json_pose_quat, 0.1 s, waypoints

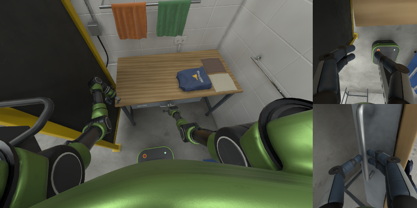R 595 -213 723, 82 -1 -57, 57 0 82, 11, tips 0 -14 145, 12 13 147, -12 14 147. L 591 300 939, -12 7 -99, -15 -99 -6, 45, tips 0 32 146, 12 -31 147, -12 -31 146. Base. Head -8 62. Camera 98 -8 1749, 46 -6 -88, -14 -99 0
{"right": {"position": [0.595, -0.213, 0.723], "rotation": [0.329, 0.629, 0.625, 0.325], "gripper": 0.011, "thumb": [0.000, -0.014, 0.145], "index": [0.012, 0.013, 0.147], "middle": [-0.012, 0.014, 0.147]}, "left": {"position": [0.591, 0.300, 0.939], "rotation": [0.033, -0.995, 0.073, 0.061], "gripper": 0.045, "thumb": [0.000, 0.032, 0.146], "index": [0.012, -0.031, 0.147], "middle": [-0.012, -0.031, 0.146]}, "base": [0.000, 0.000, 0.000], "head": [-0.138, 1.083]}

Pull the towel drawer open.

{"right": {"rotation": [0.326, 0.631, 0.626, 0.323], "gripper": 0.002, "thumb": [0.000, -0.009, 0.146], "index": [0.012, 0.007, 0.147], "middle": [-0.012, 0.009, 0.147]}, "left": {"rotation": [0.034, -0.995, 0.073, 0.065], "gripper": 0.044, "thumb": [0.000, 0.031, 0.146], "middle": [-0.012, -0.030, 0.146]}, "base": [0.000, 0.000, 0.001]}
